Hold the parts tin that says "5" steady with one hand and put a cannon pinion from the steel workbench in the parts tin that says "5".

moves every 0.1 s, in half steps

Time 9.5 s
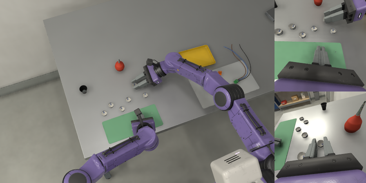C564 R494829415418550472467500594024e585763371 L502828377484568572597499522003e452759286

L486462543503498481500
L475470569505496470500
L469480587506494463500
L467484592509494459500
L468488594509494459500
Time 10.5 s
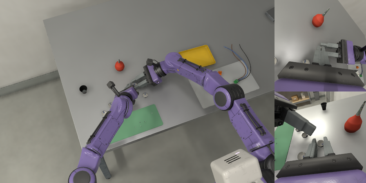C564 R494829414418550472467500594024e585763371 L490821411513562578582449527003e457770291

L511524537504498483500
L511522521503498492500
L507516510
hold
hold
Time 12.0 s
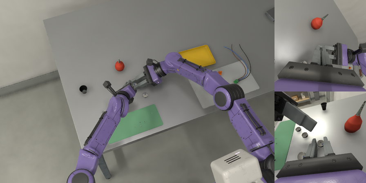C564 R494829414418550472467500594024e585764371 L489816410516559579577443527007e455770289

L488440442
L490450452
L494464466
L497482482
hold
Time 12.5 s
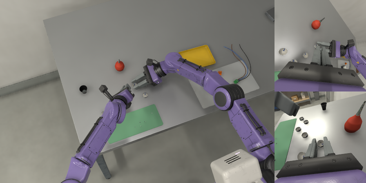C564 R494829414418550472467500594024e585764371 L487807401516559579577443527007e448765280

hold
hold
R498502501500500500514 L500500500500500500531
hold
hold
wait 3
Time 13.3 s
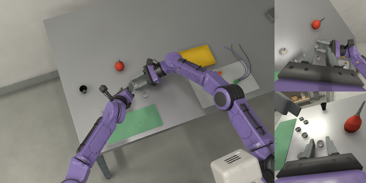C564 R494829415418550472467500595038e585764371 L487807401516559579577443527038e448765280

R504482500
R512464503
R526444511
R540438513e526440506
R553436517
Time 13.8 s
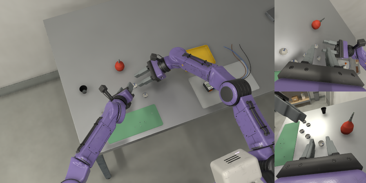C564 R499819416418550472467500595038e589755372 L487807401516559579577443527038e448765280

R558440519
R548450516
R536464513
R520480507
hold
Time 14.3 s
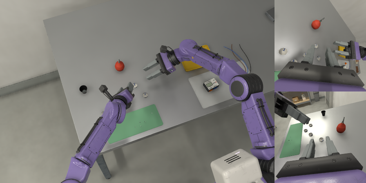C564 R508810420418550472467500595038e596746373 L487807401516559579577443527038e448765280

hold
hold
hold
hold
hold
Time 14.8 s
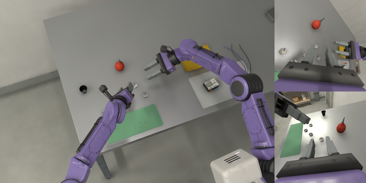C564 R508810420418550472467500594038e596746373 L487807401516559579577443527038e448765280

hold
hold
hold
hold
hold
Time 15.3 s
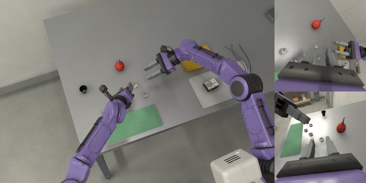C564 R508810420418550472467500594038e596746373 L487807401516559579577443527038e448765280

done
